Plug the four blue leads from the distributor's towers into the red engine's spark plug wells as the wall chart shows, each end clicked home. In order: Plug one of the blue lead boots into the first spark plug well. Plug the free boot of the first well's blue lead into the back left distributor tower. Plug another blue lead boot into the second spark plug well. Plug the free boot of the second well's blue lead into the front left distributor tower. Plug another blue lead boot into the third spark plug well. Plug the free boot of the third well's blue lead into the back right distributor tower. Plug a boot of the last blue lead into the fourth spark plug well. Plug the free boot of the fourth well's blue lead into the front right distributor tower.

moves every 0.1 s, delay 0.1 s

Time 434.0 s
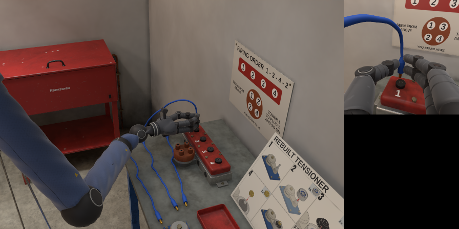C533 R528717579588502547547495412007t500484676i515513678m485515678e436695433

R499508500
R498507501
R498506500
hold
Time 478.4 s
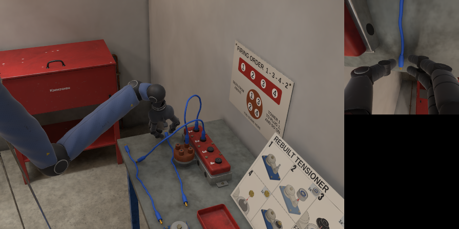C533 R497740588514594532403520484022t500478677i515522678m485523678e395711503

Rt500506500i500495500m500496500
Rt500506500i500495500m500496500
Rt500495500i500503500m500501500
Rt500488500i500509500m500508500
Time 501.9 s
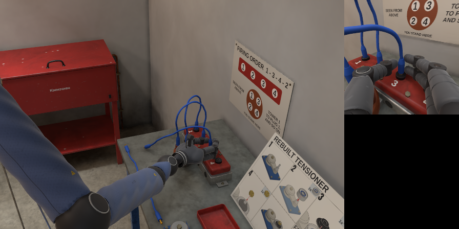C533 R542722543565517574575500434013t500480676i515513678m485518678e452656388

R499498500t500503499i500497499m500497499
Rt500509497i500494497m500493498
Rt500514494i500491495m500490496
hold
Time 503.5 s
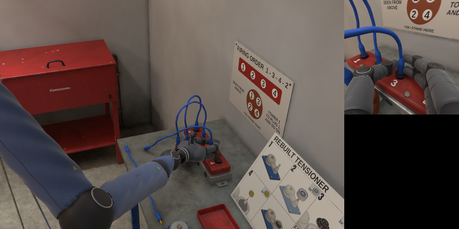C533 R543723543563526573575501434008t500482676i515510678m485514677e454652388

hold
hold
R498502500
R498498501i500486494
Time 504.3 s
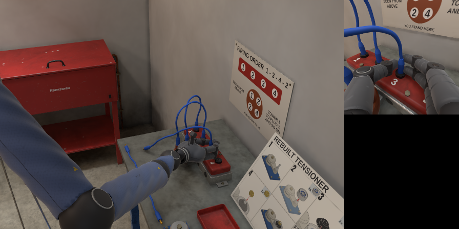C533 R543724543563527573575501434009t500482676i515512678m485516677e454652388

R499498501t500497501i500509501
R498498500t500495500i500506500m500505500
R493495494t500495500i500505500m500505500
R486491486t500497500i500503500
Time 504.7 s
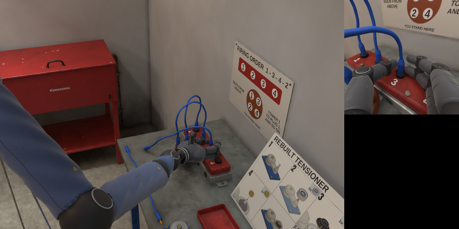C533 R542723543563527573575501434021t500477677i515521678m485521678e453652386

R477487478500501501500m500502500e491486477
R468485476500503502500t500497500i500504500m500503500e489484473
R458490482499508505500m500503500e487492479
R450496490499512509500e486503487
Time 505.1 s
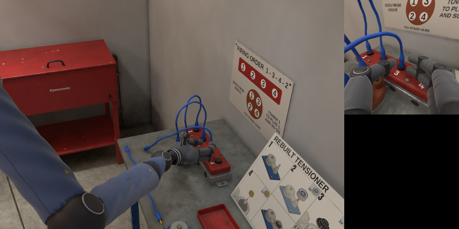C533 R532718534565529570573503431028t500474677i515525678m485525678e449646376

R443499495500515512500i500501500e486511494
R440501496500517513500e486519500
R438501497501518513500e485526505
R438502498502518513500e483533511
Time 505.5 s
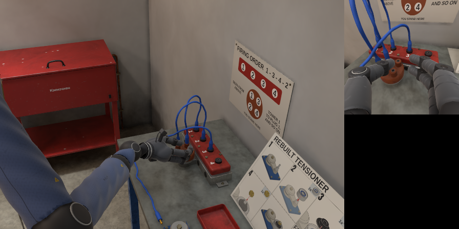C533 R508719530573542555554515417032t500472677i515527678m485527678e443654375

R440504503503518514500e482542521
R441507510505519516500e479553533
R449511520507518517500e479558544
R457513529508517516500e479558552
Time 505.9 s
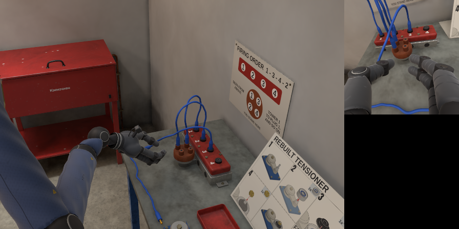C533 R483721532573555539527530408032t500472677i515527678m485527678e435673387

R467516538509515516500e482551555
R476517544510514515500e484542551
R482517542510512513500e485533541
R486513535509509509500e477528527
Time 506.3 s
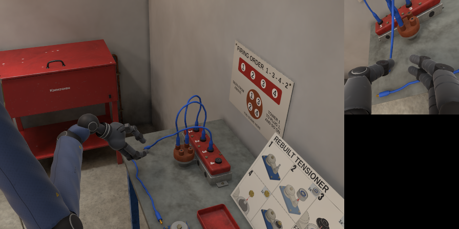C533 R471729548567566534499547412032t500472677i515527678m485527678e428692409

R488508525507505506500e472524516
R491504516505503504500e474518507
R495501508e484509502
hold
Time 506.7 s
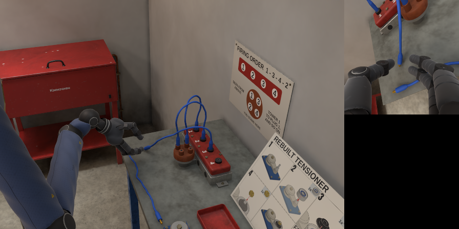C533 R468733557564569535488554417032t500472677i515527678m485527678e420699414

R498499501500500500500
R498499501
R499499502
R503503504e485506496
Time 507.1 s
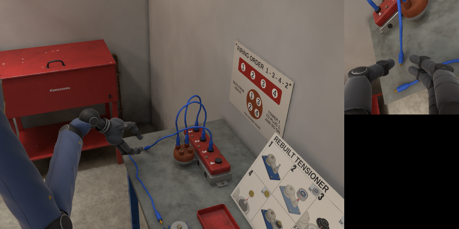C533 R468733558563569535487554417032t500472677i515527678m485527678e418700415

R509510507e471513497
R511515509501500500500e464516500
R513515509t500504500i500497500m500497500e463517503
R511513508t500505500i500495500m500495500e464516507
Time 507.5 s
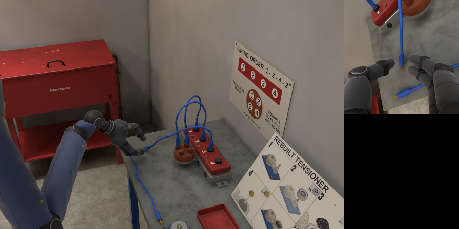C533 R473738561563569535487554417032t500472677i515527678m485527678e406706417

R509511506t500505500i500495500m500495500e467514508
R505505504t500505500i500495500m500495500e478509505
Rt500505500i500495500m500495500
R499499500t500505500i500495500m500495500
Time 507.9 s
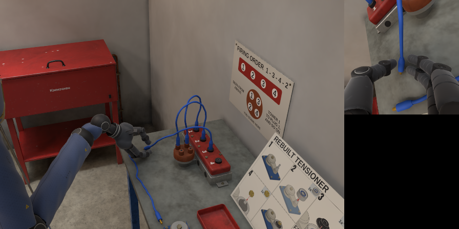C533 R476742563563569535487555417021t500478677i515522678m485521678e397710420

Rt500505500i500495500m500495500
Rt500505500i500495500m500495500
Rt500501500i500495500m500499500
Rt500503499i500498499m500498499
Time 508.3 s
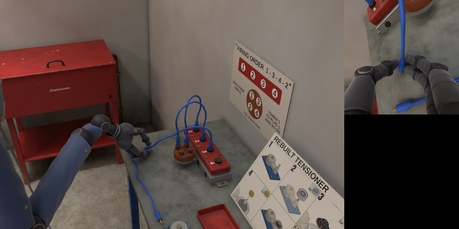C533 R477742562563569536487555417011t500483677i515516679m485517679e397710420

R498498501t500508496i500495497m500494497
R498492501t500514494i500492496m500490496e491504503
R499484501t500515494i500490496m500488496e483508508
R498481501t500514494i500489496e489506507
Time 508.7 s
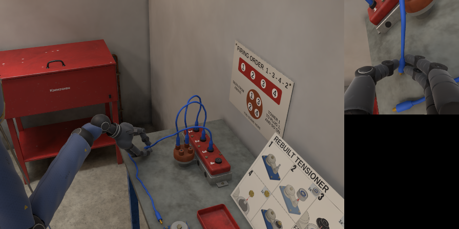C533 R476741563563569536487555417008t500485676i515515678m485516678e394712421

R498482501
R500488500
hold
hold
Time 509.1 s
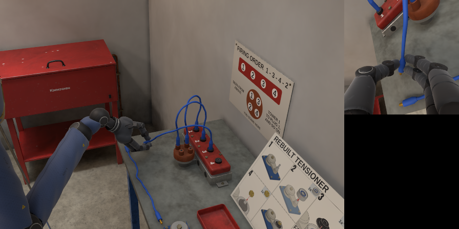C533 R477735563563569536487555417008t500485676i515515678m485516678e394712423

hold
R498489501
R498479500499499499500
R501477495497496497500e515492491
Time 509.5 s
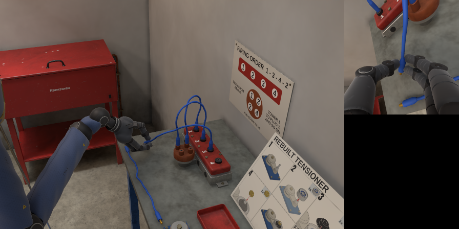C533 R477732563563569536487555417008t500485676i515515678m485516678e396712423

R503480488493492495500
R506482481491487492500
R507484477489483489500e503483456
R508486475489481487500e505477449
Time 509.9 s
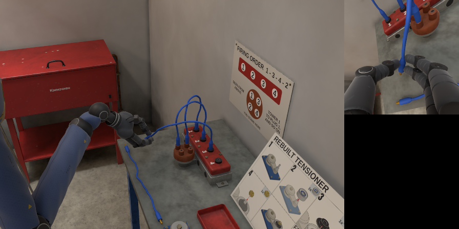C533 R479725558564567537501548412008t500485676i515515678m485516678e401708415

R511486477491481485500e508471447
R515487479493480485500
R522487480494479484500
R528488481495478484500
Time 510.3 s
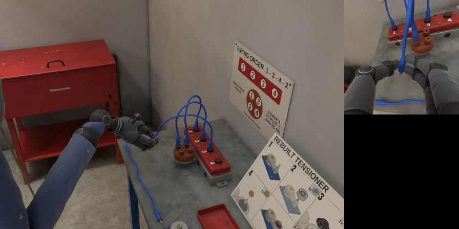C533 R484719547566559545534530411008t500485676i515515678m485516678e406696395

R533488483497477483500e531447451
R539488484499476483500e532446457
R543488485500476483500e528450465
R543489487502477484500e524457475
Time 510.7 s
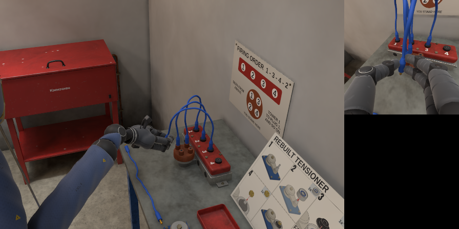C533 R501713539561545565569509429008t500485676i515515678m485516678e420672373

R541489489503479485500e522465484
R533495496503484489500
R525502503502489493500
R516507509502494496500
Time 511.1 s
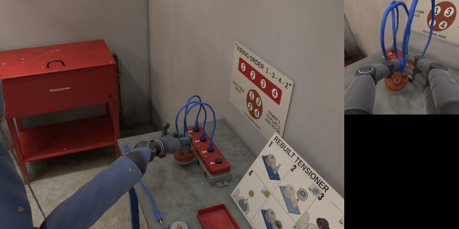C533 R517710537549532581586496450008t500485676i515515678m485516678e427664371

R509508511
R502506508500499500500
hold
hold
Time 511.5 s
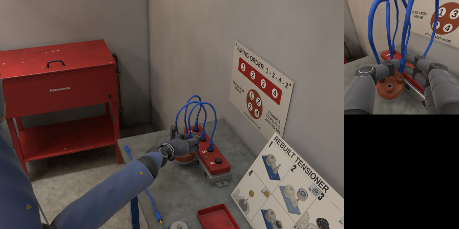C533 R521714540546530584588494453008t500485676i515515678m485516678e428666374

R500504501t500516493i500487495m500487494
R501509502499501501500t500517492i500486495m500485494
R500511501t500518492
R500510500i500486494
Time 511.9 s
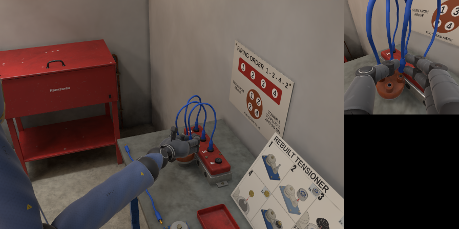C533 R521716540546530583588495453007t500485676i515515678m485516678e428668375

R499510500
R498512501
R498514501
R498513500
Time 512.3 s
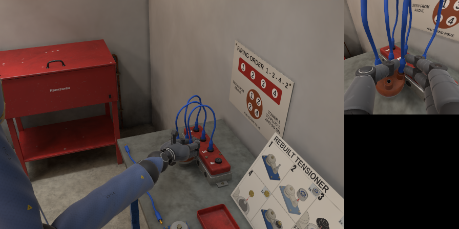C533 R522720540547530583588495453007t500485676i515515678m485516678e427670377

R498512500
hold
hold
hold
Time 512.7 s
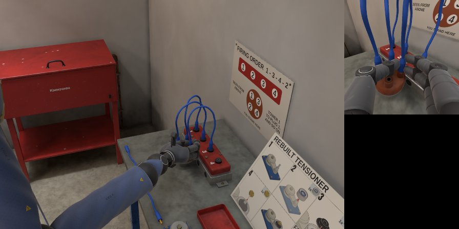C533 R521722540547530583588495453007t500485676i515515677m485516678e426671377

R499502501
R498497501
R498497501t500512495i500490497m500490496
Rt500502498i500498499m500498498e504495498
Rt500495501i500504501m500503500
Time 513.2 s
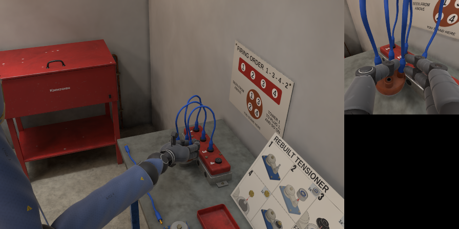C533 R521721540547531583588495453008t500485676i515515678m485516678e427670376

Rt500494501i500504500m500504500
Rt500494501i500504500
R498497500t500494500i500504500m500504500
R495494493t500497500
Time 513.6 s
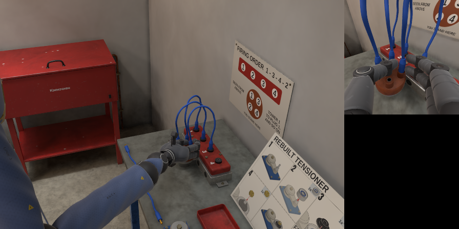C533 R521721540547531583588495453018t500479677i515519678m485520678e428669376

R491491484
R486487474499499500500
R482485469497497501500
R483491468492493504500
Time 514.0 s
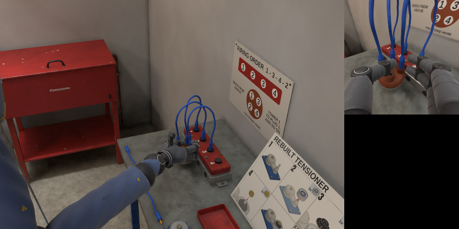C533 R517717532546532583588494453023t500477677i515522678m485522678e425660366

R485499469486490507500
R487504468481487508500
R486507466479485508500
R486507465477484508500
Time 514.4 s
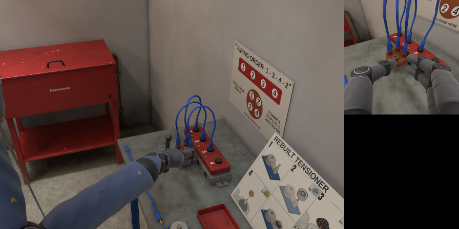C533 R510718518529553579595495469023t500477677i515522678m485522678e432641358

R485507464476484507500
R485506464475484506500
R485507465474484504500
R485507466474483502500
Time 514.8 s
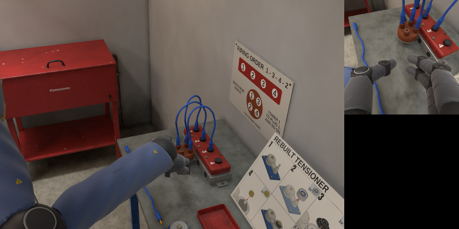C533 R503723502508579561600496491023t500477677i515522678m485522678e441632360

R485507467474483501500
R484508467474484500500
R484508468474484499500e525499524
R484508469475484497500e526493523
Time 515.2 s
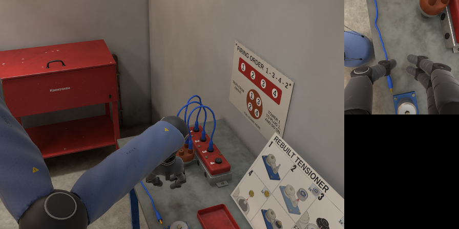C533 R496727486498595531599497516023t500477677i515522678m485522678e450631367

R486508472478485496500e525489521
R489514479483489496500e520491517
R492519486488493497500e515495515
R495520494493496499500e511496510
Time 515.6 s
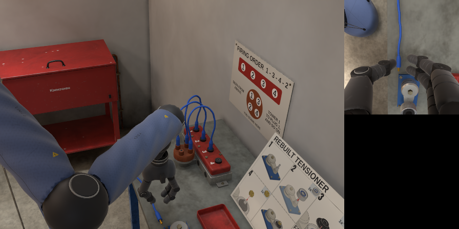C533 R491733475500600504594499534023t500477677i515522678m485522678e457626373

R498517498e508496507
R499509500e504497503
hold
hold
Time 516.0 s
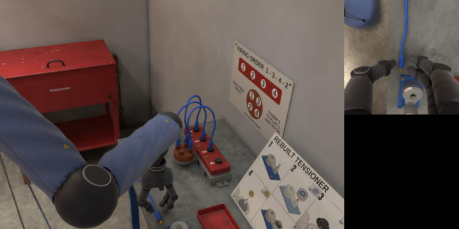C533 R491740474500600500593500536023t500477677i515522678m485522678e460625375

hold
R499505500
R500510500500501500500
R499512500
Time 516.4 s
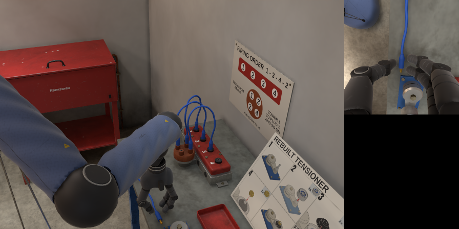C533 R491742474500600500593500536023t500477677i515522678m485522678e459626376

R499510501
R499508501
R499506501
hold
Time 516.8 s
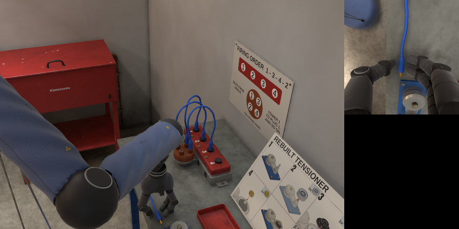C533 R491746474500600500594500535023t500477677i515522678m485522678e459628376

R498501500
Rt500505500i500496500m500495500
hold
Rt500505500i500495500
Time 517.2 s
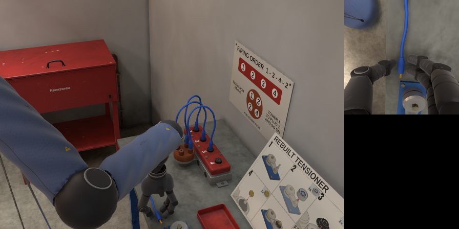C533 R491746474500600500594500535020t500478677i515521678m485520678e459628376

Rt500505500i500495500m500495500
Rt500505500i500495500m500495500
Rt500506500i500495500m500501500
Rt500503500i500495500m500501500
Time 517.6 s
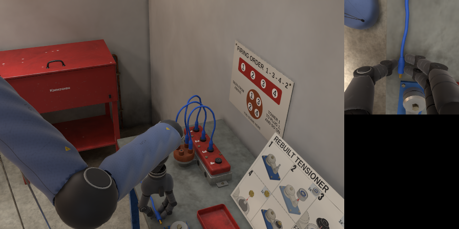C533 R491746474499600500594501535011t500481677i515515678m485516678e459628377

Rt500501499i500495500
Rt500506497i500497498m500494498
Rt500512495i500494497m500490497
Rt500517494i500491496m500488496
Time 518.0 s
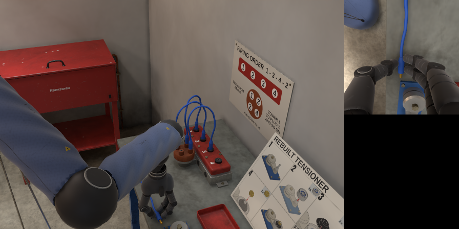C533 R491747474499600500594501535009t500482676i515512678m485516678e459628376

Rm500489496
Rm500489496
Rt500514494i500490496
hold
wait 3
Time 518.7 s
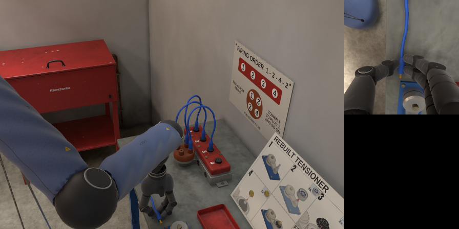C533 R491747474500600500594500535007t500484676i515513678m485515678e459628376

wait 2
R499496500
R499489500
R499482501e502489496
R498481501e505482497
R498485501e505484498
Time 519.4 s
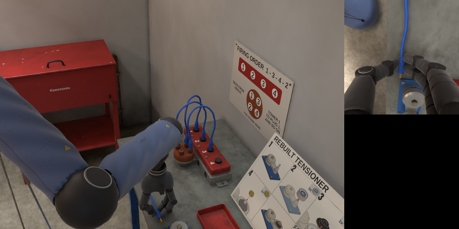C533 R491742474500600500594500535007t500484676i515513678m485515678e460624376

R499492500
hold
hold
hold
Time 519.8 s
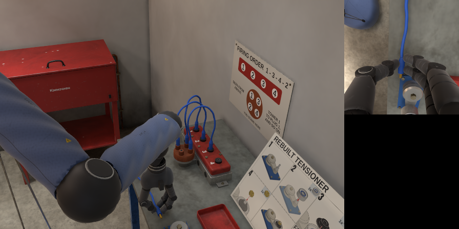C533 R491739474500600500594500535007t500484676i515513678m485515678e461622375

hold
R498494501502500494500
R499488501505500488500
R505480503508498481500
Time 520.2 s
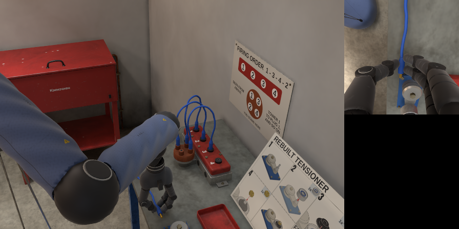C533 R491738474505600502593494535007t500484676i515513678m485515678e460622374

R513476507510497475500
R516477509511496476500
R516480509510495479500
R516482509510494480500
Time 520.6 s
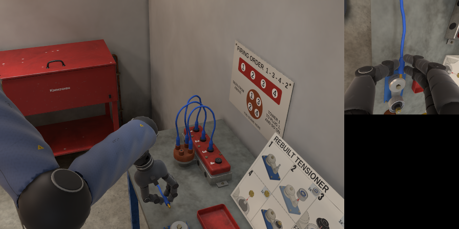C533 R498729477536592515584461537007t500484676i515513678m485515678e450616362

R515483510510493481500
R516483509511493482500
R516484509511493483500
R517485510512492483500
